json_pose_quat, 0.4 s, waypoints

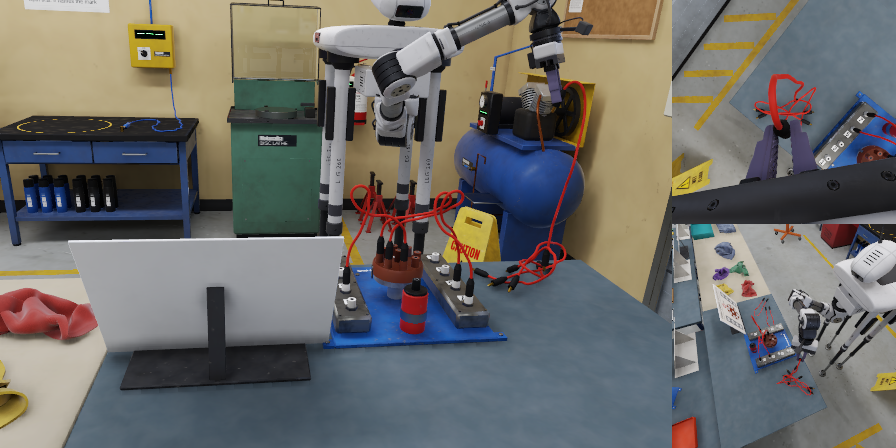R 673 269 483, 20 26 -95, 79 -61 0, 15. Base. Camera 1870 -416 605, -93 14 -33, 14 99 4
{"arm": {"position": [0.673, 0.269, 0.483], "rotation": [0.073, -0.885, -0.437, -0.147], "gripper": 0.015}, "base": [0.000, 0.000, 0.000]}

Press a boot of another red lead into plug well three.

{"arm": {"position": [0.674, 0.270, 0.502], "rotation": [0.071, -0.884, -0.438, -0.150], "gripper": 0.000}}
